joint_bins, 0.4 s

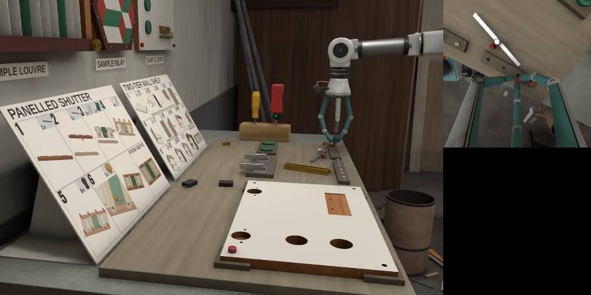R joints 95 127 -97 93 -93 85 -97, 133 -706 64, 0 0 -100, -46 -89 0, 10, tips 0 -11 199, 10 6 199, -10 6 199. Torso joints 376. Base. Camera 890 503 360, -28 -93 -23, -96 29 1

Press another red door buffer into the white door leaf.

126 125 140 171 130 140 174 0 128 128 128 128 128 128 128 128 128 126 128 128 128
